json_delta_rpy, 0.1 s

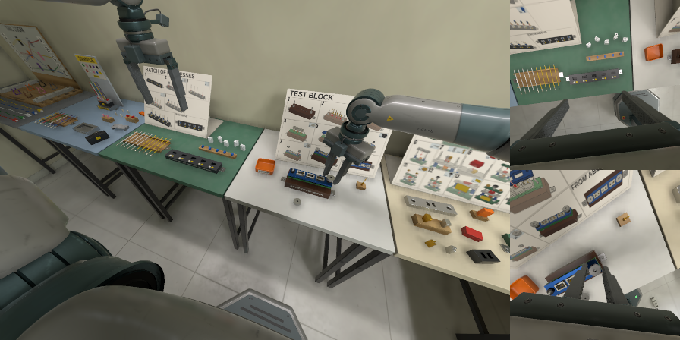R 600 -88 865, 0 0 -100, -62 -79 1, 37. L 535 487 1071, 0 0 -100, 0 -100 0, 128. Camera 130 29 1321, 65 24 -73, 35 -94 0

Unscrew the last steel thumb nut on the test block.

{"right": {"position": {"x": -0.2, "y": 0.3, "z": 0.0}, "rotation": {"roll": -0.1, "pitch": 0.1, "yaw": -12.2}}}
